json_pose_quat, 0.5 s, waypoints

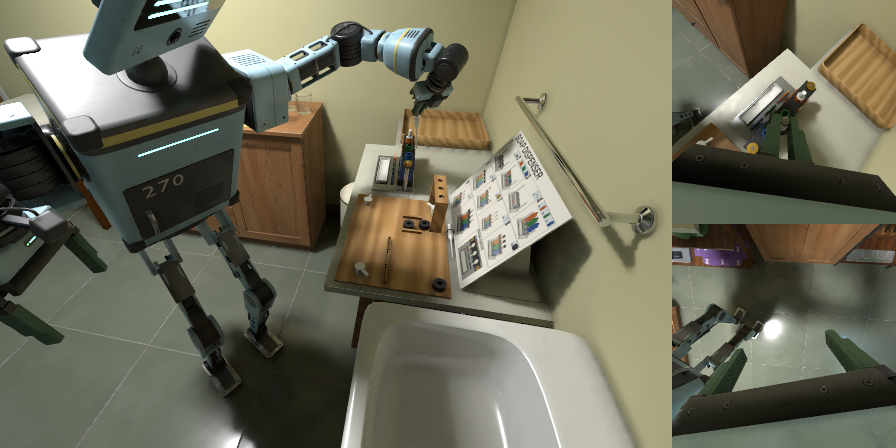R 363 -273 296, 10 12 -99, 75 -66 -1, 110. L 296 707 277, -52 28 -81, 43 90 3, 11. Base. Camera 823 -210 657, -54 54 -64, 72 70 -1
{"right": {"position": [0.363, -0.273, 0.296], "rotation": [0.036, -0.908, -0.412, -0.071], "gripper": 0.110}, "left": {"position": [0.296, 0.707, 0.277], "rotation": [0.300, -0.205, -0.928, -0.083], "gripper": 0.011}, "base": [0.000, 0.000, 0.000]}

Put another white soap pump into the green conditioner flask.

{"left": {"position": [0.263, 0.743, 0.267], "rotation": [0.380, -0.217, -0.894, -0.096], "gripper": 0.007}}
